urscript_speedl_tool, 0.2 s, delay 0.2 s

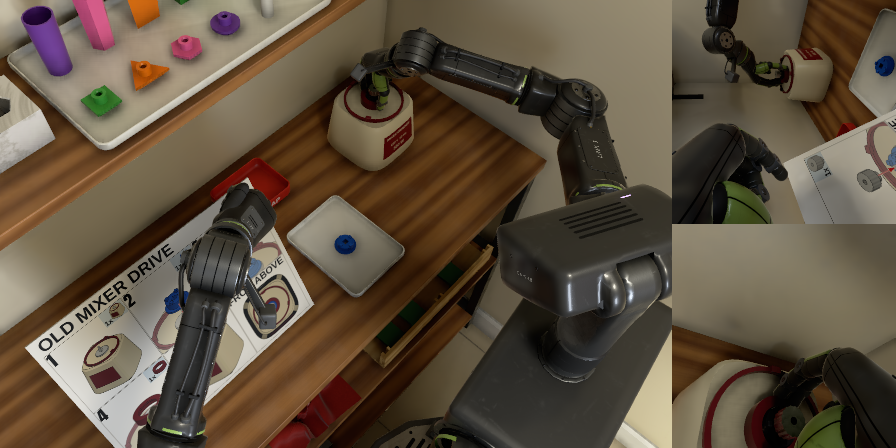R 93 1000 980, -1 100 0, -41 0 91, 47, tips 16 16 124, 24 78 125, 7 78 125, -10 40 61, -21 39 55. L -145 839 551, -50 73 48, -69 0 -72, 31, tips 15 -15 124, 15 -78 125, 6 -44 74, -10 -40 66, -21 -39 60. Base. Camera 1144, 1 84 55, 100 -1 0

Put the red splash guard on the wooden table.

speedl(in_tool([-0.001, 0.001, -0.013, -0.02, 0.00, 0.00]), a=5) # right
rq_move(168) # right
set_thumb([0.000, 0.000, 0.000]) # right
set_index([0.000, 0.000, 0.000]) # right
set_middle([0.000, 0.000, 0.000]) # right
set_ring([0.001, 0.003, -0.006]) # right
set_little([-0.001, 0.003, -0.005]) # right
speedl(in_tool([0.000, 0.000, 0.000, 0.00, 0.00, 0.00]), a=5) # left
rq_move(172) # left
set_thumb([0.000, 0.000, 0.000]) # left
set_index([0.000, 0.000, 0.000]) # left
set_middle([0.000, 0.000, 0.000]) # left
set_ring([0.000, 0.000, 0.000]) # left
set_little([0.000, 0.000, 0.000]) # left
set_base([0.000, 0.000, 0.00])
